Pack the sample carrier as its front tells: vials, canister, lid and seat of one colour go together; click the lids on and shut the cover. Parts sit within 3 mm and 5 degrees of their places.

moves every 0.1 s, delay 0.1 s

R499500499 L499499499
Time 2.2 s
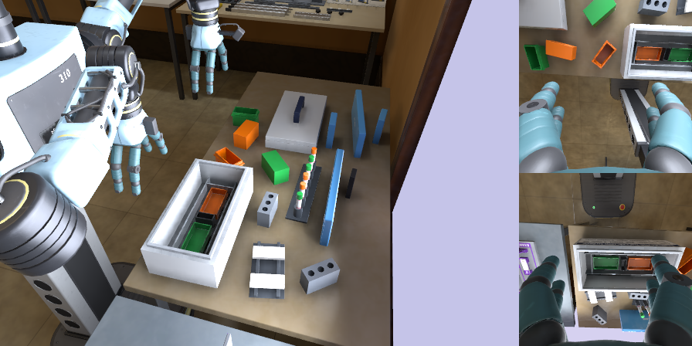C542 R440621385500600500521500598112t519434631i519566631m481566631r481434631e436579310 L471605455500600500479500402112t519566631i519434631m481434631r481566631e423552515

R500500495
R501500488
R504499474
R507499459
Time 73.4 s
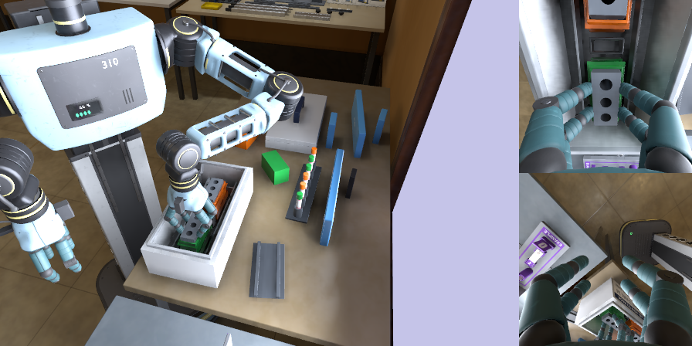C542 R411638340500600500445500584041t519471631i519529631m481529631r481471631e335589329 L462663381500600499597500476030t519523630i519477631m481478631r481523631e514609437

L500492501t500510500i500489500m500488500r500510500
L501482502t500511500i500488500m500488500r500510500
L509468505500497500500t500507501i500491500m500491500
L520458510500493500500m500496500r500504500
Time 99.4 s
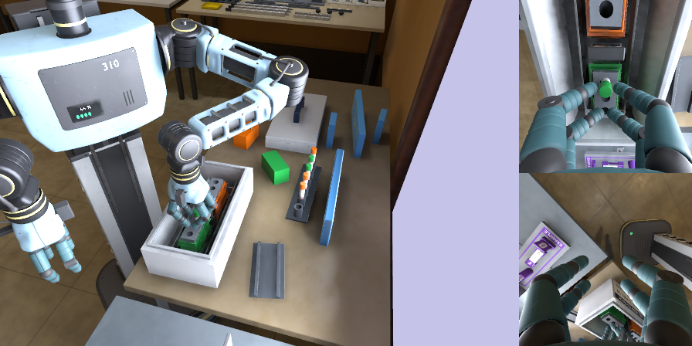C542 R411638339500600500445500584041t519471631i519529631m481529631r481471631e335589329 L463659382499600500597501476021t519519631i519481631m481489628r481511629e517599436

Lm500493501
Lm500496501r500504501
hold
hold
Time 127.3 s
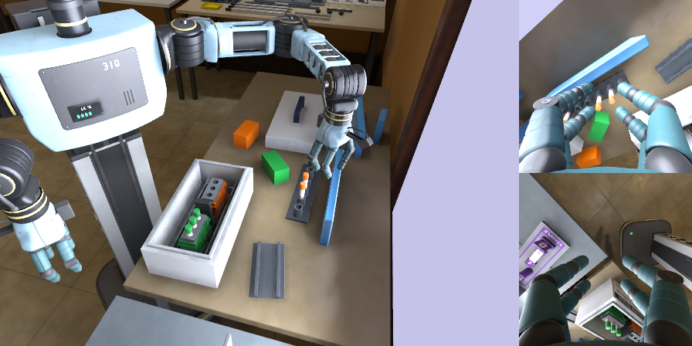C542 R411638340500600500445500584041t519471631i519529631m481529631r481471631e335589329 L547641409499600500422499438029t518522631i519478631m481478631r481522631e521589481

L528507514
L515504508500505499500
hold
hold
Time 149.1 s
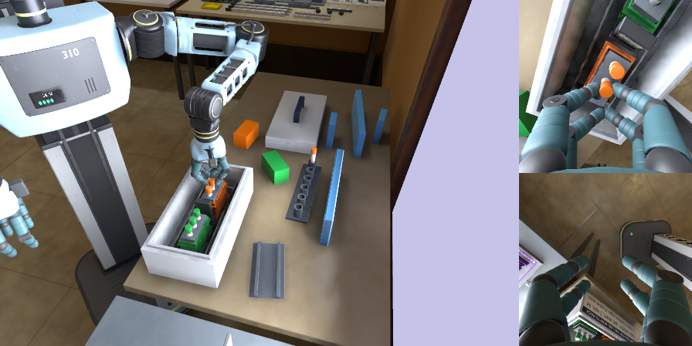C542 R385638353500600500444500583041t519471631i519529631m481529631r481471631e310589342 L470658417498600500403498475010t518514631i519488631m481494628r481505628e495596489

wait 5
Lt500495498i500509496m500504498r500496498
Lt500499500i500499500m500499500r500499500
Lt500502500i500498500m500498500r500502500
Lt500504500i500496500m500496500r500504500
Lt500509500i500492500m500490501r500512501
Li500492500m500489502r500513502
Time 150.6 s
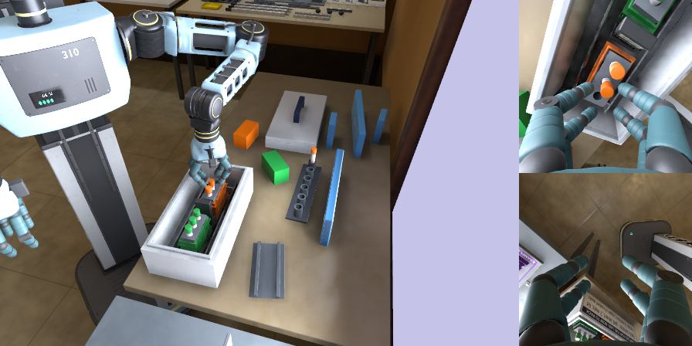C542 R385638353500600500444500583041t519471631i519529631m481529631r481471631e310589342 L470658417498600500403498475029t518523631i519478631m481480630r481520630e495596489

L500496501
L500489501r500501500
L502479502
L505469505
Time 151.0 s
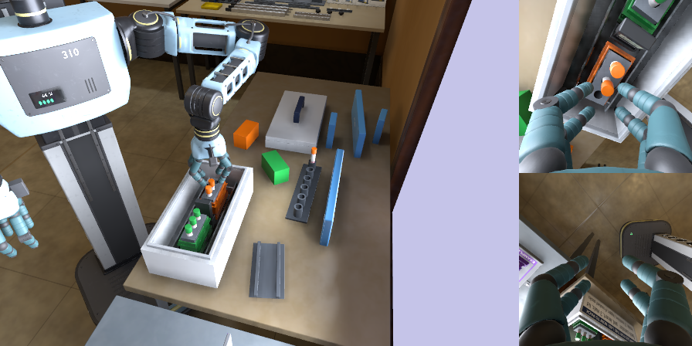C542 R385638353500600500444500583041t519471631i519529631m481529631r481471631e310589342 L470656417498600500403498475029t518523631i519477631m481478631r481522631e495595489

L516468511
L532473520500500499500
L546482528
L555490533500501499500
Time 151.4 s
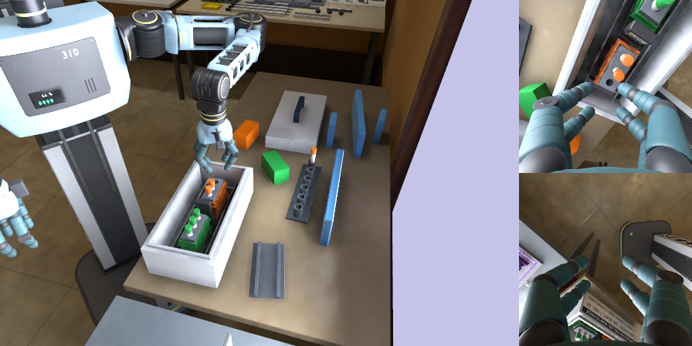C542 R385638353500600500444500583041t519471631i519529631m481529631r481471631e310589342 L476647421498600500403498475029t518523631i519477631m481478631r481522631e495592494

L558495536
L559498536
L560499536501501499500
L560500536
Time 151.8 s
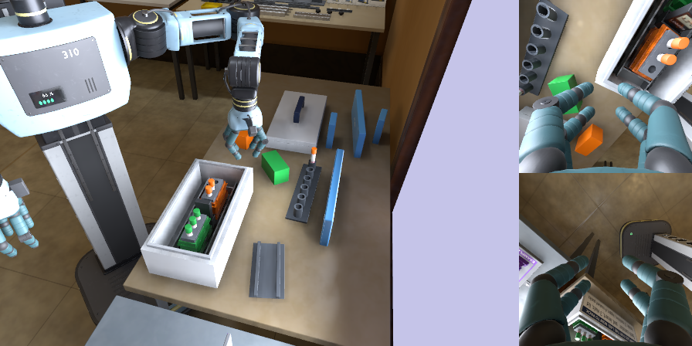C542 R385638353500600500444500583041t519471631i519529631m481529631r481471631e310589342 L495646432498600500403498476029t518523631i519477631m481478631r481522631e490588507

L560500536
L560500536500501498500
L560500536
L559501537
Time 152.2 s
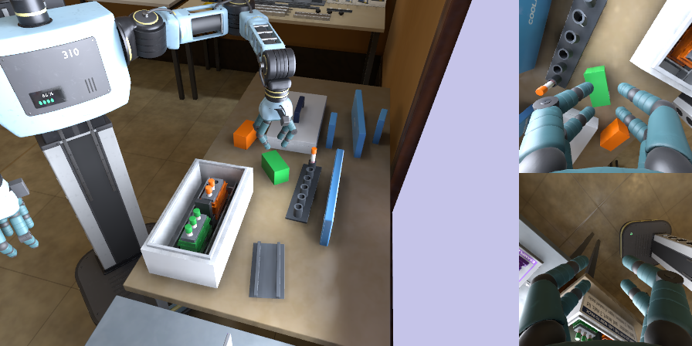C542 R385638353500600500444500583041t519471631i519529631m481529631r481471631e310589342 L514646443499600500403499477029t518523631i519477631m481478631r481522631e487586513

L559503536
L558505535
L551507530500501498500
L538510523
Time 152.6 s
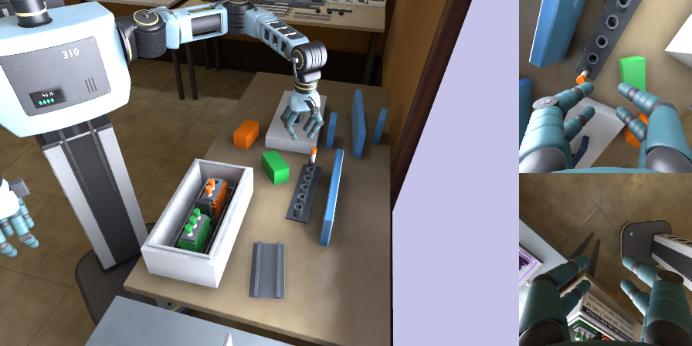C542 R385638353500600500444500583041t519471631i519529631m481529631r481471631e310589342 L534647454499600500403499478029t518523631i519477631m481478631r481522631e486586514

L524509515
L512506508
hold
hold
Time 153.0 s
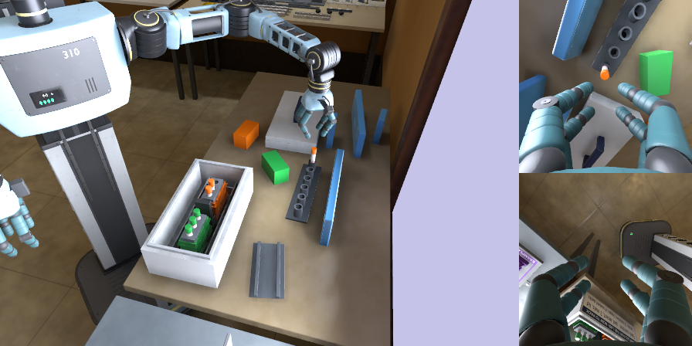C542 R385638353500600500444500583041t519471631i519529631m481529631r481471631e310589342 L542650459500600500402500478029t518523631i519477631m481478631r481522631e487587513

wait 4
L498499500
hold
L498499500
hold
hold
L498503500
L498508500
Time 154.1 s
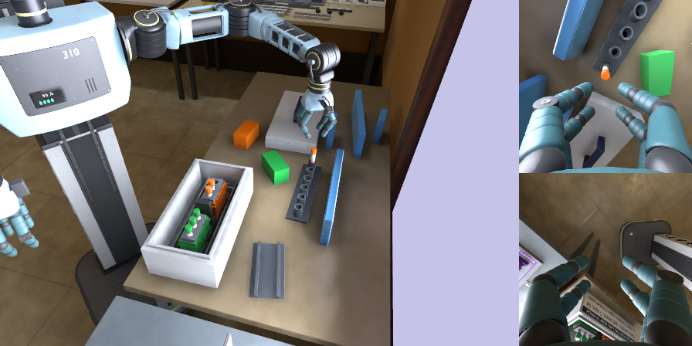C542 R385638353500600500444500583041t519471631i519529631m481529631r481471631e310589342 L542650459501600500402501478029t518523631i519477631m481478631r481522631e487587513

L498518500500500501500
L498526500
L499530500
L499529500
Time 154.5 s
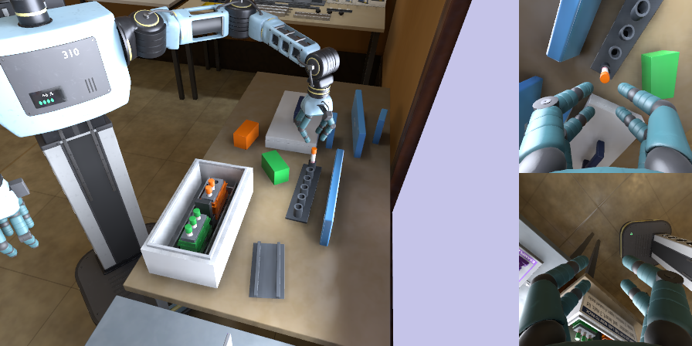C542 R385638353500600500444500583041t519471631i519529631m481529631r481471631e310589342 L542655459500600500402500478029t518523631i519477631m481478631r481522631e487588512

L499524501
L498518501
hold
L499504500
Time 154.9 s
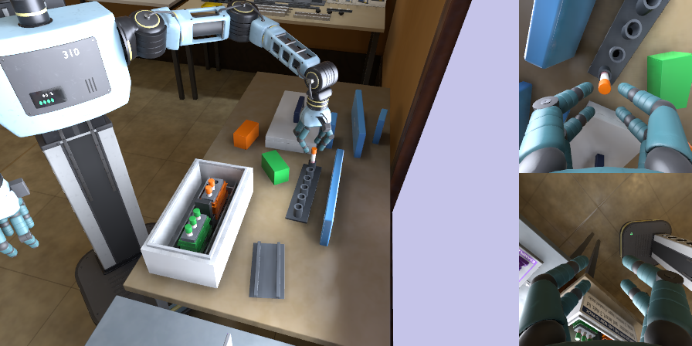C542 R385638353500600500444500583041t519471631i519529631m481529631r481471631e310589342 L542663459499600500402499478029t518523631i519477631m481478631r481522631e488589510

hold
hold
hold
Lt500494500i500506500m500506500r500494500
Lt500497500i500502500m500502500r500498500
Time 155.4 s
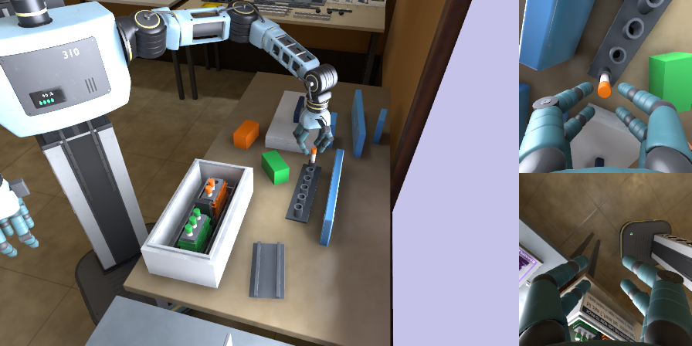C542 R385638353500600500444500583041t519471631i519529631m481529631r481471631e310589342 L542664459500600500402500478029t518523631i519477631m481478631r481522631e488589510

Lt500496499i500507498m500508498r500493498
Lt500495500i500505500m500505500r500495500
Lt500496500
Lt500497501m500503501
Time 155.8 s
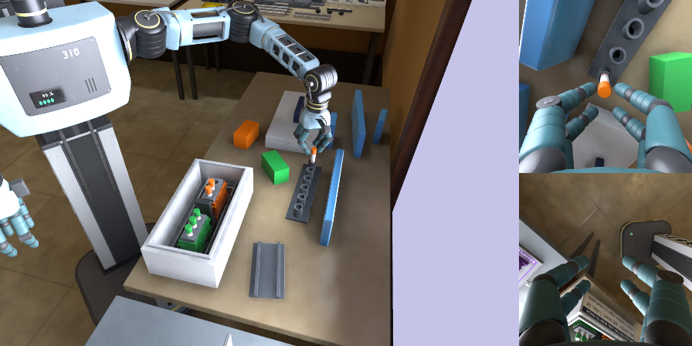C542 R385638353500600500444500583041t519471631i519529631m481529631r481471631e310589342 L542664459500600500402500478019t518518630i519483630m481484630r481517630e488589510

Lt500496500i500504500m500503500r500496500
Lt500498499i500503499m500504499r500497499
Lt500494498i500509497m500509497r500491497
Lt500491496i500515494m500514494r500487494
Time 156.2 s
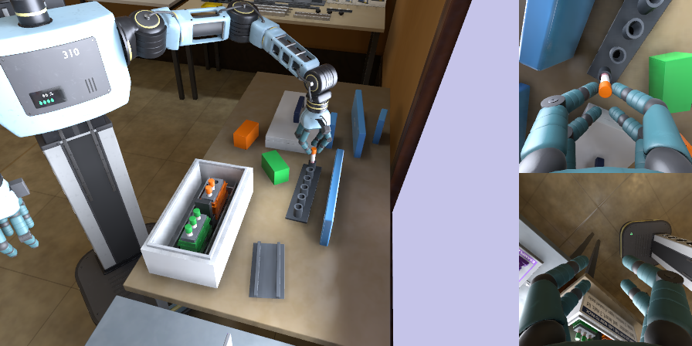C542 R385638353500600500444500583041t519471631i519529631m481529631r481471631e310589342 L542664459500600500402500478013t518514631i519485631m481488631r481512630e488589510

L499498500t500490496i500516493m500513494r500487494
L499491500t500490496i500516493m500510495r500490496
L499483500
L498473501
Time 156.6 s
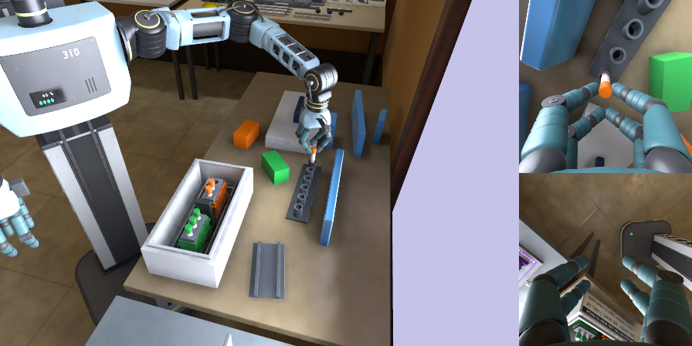C542 R385638353500600500444500583041t519471631i519529631m481529631r481471631e310589342 L542663459500600500402500478010t518513630i519487630m481494628r481506628e488589510

L497465500
L492454497500502500500
L486445493500505500500
L472443486500508500500
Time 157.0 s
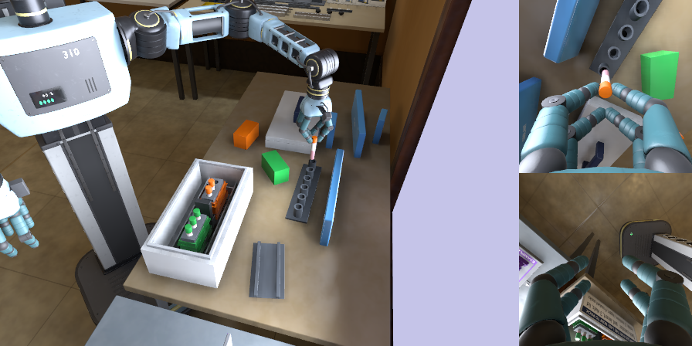C542 R385638353500600500444500583041t519471631i519529631m481529631r481471631e310589342 L541652458500600500402500479010t518513630i519487630m481494628r481506628e487587512

L459447480501510500500
L447458474501512500500
L440469470501513500500
L435481468500513501500
